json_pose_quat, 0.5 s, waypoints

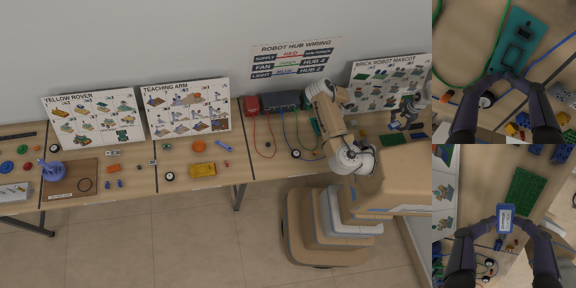R 364 -140 124, 0 0 -100, -90 -44 0, 25, tips 0 -19 145, 0 22 146. L 362 180 21, 0 0 -100, 71 -71 0, 3, tips 0 8 146, 0 -11 146. Base. Camera -394 729 1437, 42 1 -91, 4 -100 1
{"right": {"position": [0.364, -0.140, 0.124], "rotation": [0.000, -0.848, 0.530, 0.000], "gripper": 0.025, "thumb": [0.000, -0.019, 0.145], "index": [0.000, 0.022, 0.146]}, "left": {"position": [0.362, 0.180, 0.021], "rotation": [0.000, 0.924, 0.383, 0.003], "gripper": 0.003, "thumb": [0.000, 0.008, 0.146], "index": [0.000, -0.011, 0.146]}, "base": [0.000, 0.000, 0.000]}

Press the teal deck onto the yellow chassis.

{"right": {"gripper": 0.010, "thumb": [0.000, 0.014, 0.127], "index": [0.000, -0.029, 0.111]}, "left": {"position": [0.353, 0.178, 0.021], "rotation": [0.000, 0.927, 0.375, 0.002], "gripper": 0.000, "thumb": [0.000, 0.002, 0.143], "index": [0.000, -0.002, 0.142]}}
